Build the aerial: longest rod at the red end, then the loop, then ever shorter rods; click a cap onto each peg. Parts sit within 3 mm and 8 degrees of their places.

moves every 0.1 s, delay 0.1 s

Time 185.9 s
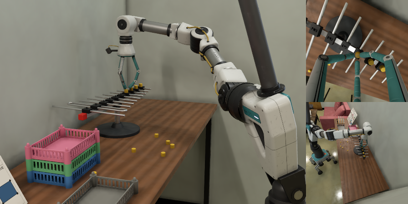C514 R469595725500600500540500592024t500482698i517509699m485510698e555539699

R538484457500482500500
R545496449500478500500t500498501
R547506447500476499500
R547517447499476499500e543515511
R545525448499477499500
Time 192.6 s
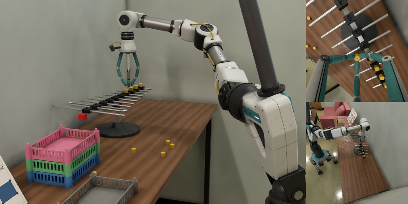C514 R467594715501600499491501600012t500488698i511506699m489506699e554537698

R483516501
R494508500
R499502499
hold
hold
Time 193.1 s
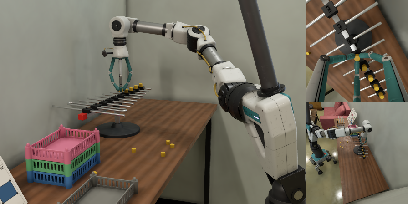C514 R462598716500600500491500600012t500488698i511506699m489506699e550538697

hold
Ri482489493m518491493
hold
R502499499
hold
hold
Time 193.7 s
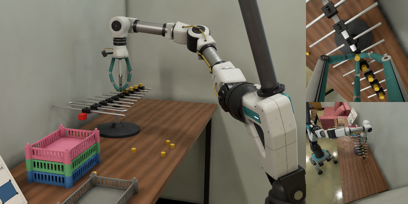C514 R462598716500600500491500600012t500488698i511506699m490507699e550538697

R502499499
R503500499
R503502499
R503503499
R502505499
R501505498
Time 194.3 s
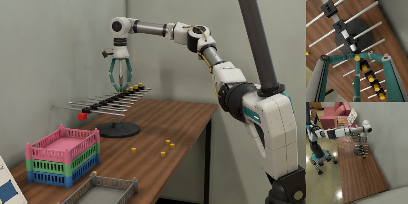C514 R462599716500600500491500600012t500488698i511506699m490507699e551539698

R501505498
hold
hold
R502499499
Rt500512496i481490492m517489492
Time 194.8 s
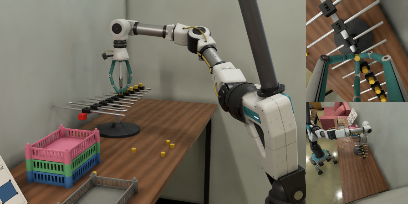C514 R462601716500600500491500600012t500488698i511506699m490507699e551540698

hold
hold
R502502499t500520492i471485486m527484487
R501506500t500527488i463480479m535480480
R501510500t500528488i463479479m536480480
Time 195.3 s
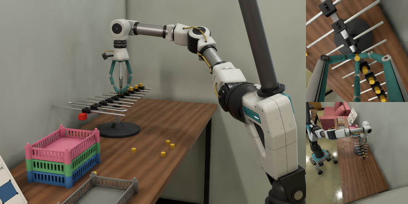C514 R462601716500600500491500600011t500489698i511506699m490506698e551540698

R501513500m536479480
R501514500
R501515500t500526489
Rt500527488
hold
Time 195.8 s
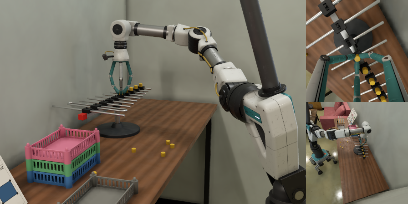C514 R462602716499600500491500600011t500490697i511507698m490506698e551540699

hold
R501506500
R502499500
R502496500
R502494500
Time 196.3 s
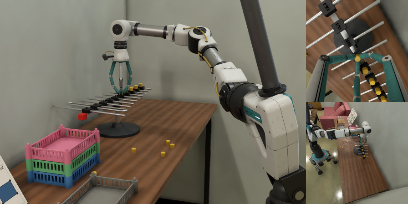C514 R462602716500600500491500600011t500490697i511507698m490506698e551540698

R502494499
hold
hold
R502496499t500521491i472484486m528484486
R502497499t500507498i490494497m510495497
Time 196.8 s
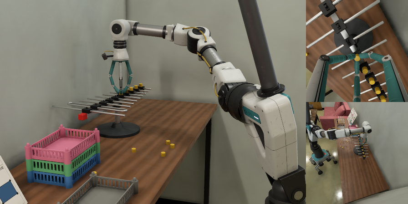C514 R462601716500600500491500600011t500489697i511506698m490506698e551540698

Rt500499500i501500500m499500500
R502495499t500499500i501501500m499501500
R502490498t500499499i501501499m499501499
R503485497t500501499i499500499m501500499
R509481491t500498500i502501500m498501500
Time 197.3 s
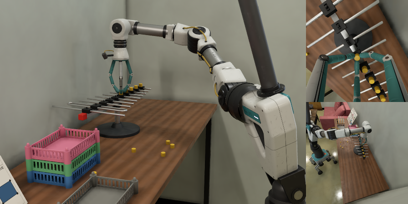C514 R462600716500600500491500600015t500487697i513508698m488507698e551539698

R517480484t500494501i506503501m494503501
R530484471t500493502m494504501
R541491460t500494502i504502501m495503501
R549501452
R552508450i501501500
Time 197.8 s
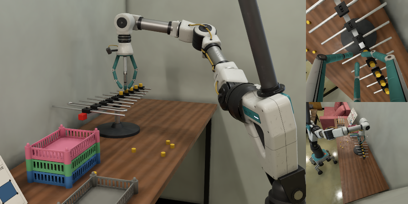C514 R471594707499600500491500600030t500479699i518510699m482511699e563537700

R552515449t500499500
R552519449e542508507
R551523450
R551525450
R549528451
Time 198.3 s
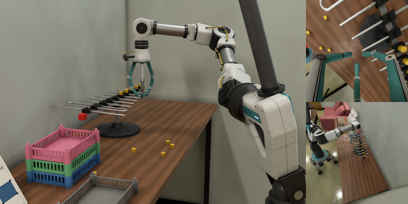C514 R491601687499600501491499600032t500478699i519511699m481511699e581540702

R548532453
R546537455
R543542458
R538548462
R532551468
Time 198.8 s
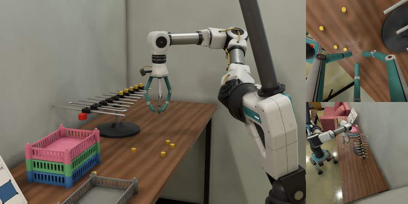C514 R508615669499600501491499600032t500478699i519511699m481511699e593542702

R523547477
R515539486
R508524493
R504512496
hold
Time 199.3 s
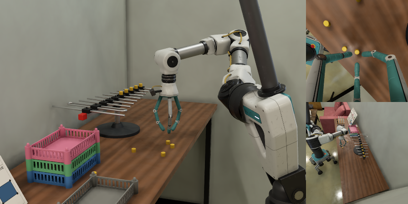C514 R516632662500600500491500600032t500478699i519511699m481511699e594544703

R501500499
hold
hold
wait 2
R500499499
hold
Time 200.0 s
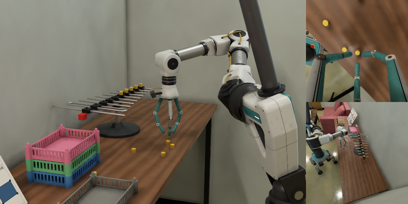C514 R516632662500600500491500600032t500478699i519511699m481511699e594544703

hold
hold
hold
R500506500
R499514501
R499523501
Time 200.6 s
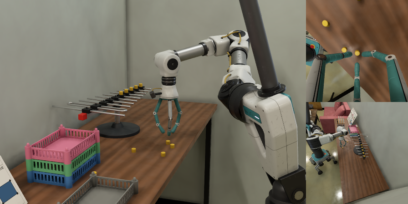C514 R515634662500600500491500600032t500478699i519511699m481511699e593544703

R500526500t500502500i498499500m502499500
R501523499i498498499m502498499
R501517499t500507498i491495497m509495497
Rt500501500i500500501m500500501
Rt500504499i495497499m505497499
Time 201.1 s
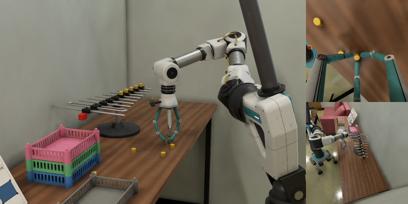C514 R515643662500600500491500600022t500482699i515509699m485509699e591546704

Rt500499501i502501501m498501501
Rt500502500i497498499m503498499
R501499499t500506498i492495497m508495497
Rt500503501i498499501m502499501
Rt500498501i503502502m497502502
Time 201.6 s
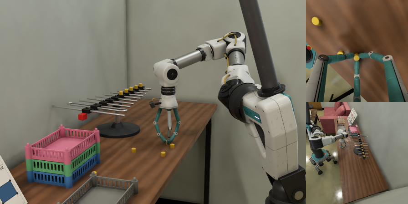C514 R515643662500600500491500600015t500485699i512507699m488507699e591546704

Rt500503499i495497499m505497499
Rt500512496i485491494m515491494
Rt500515495i482489492m519489492
Rm517490493
hold
